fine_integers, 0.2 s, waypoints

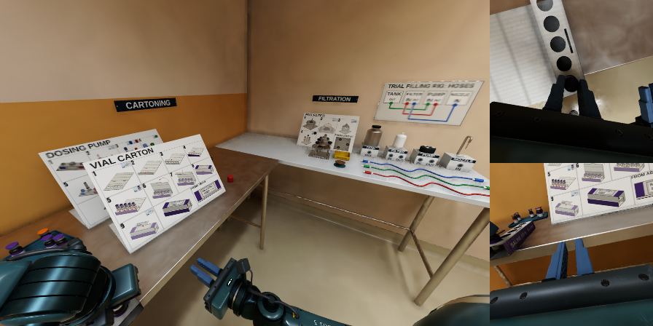R 435 5 13, 74 67 1, 67 -74 0, 14. L 373 165 61, 40 11 -91, 26 -97 0, 21. Base. Camera 117 -28 459, 87 -28 -41, -31 -95 0
43472,524,1294,-17833,-6887,-18040,1392,37318,16519,6131,-29925,-3926,-6451,2104,0,0,0

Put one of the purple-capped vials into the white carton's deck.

43520,582,1342,-17859,-6826,-17903,1392,37318,16519,5531,-29928,-3931,-6452,1783,-19,-31,3
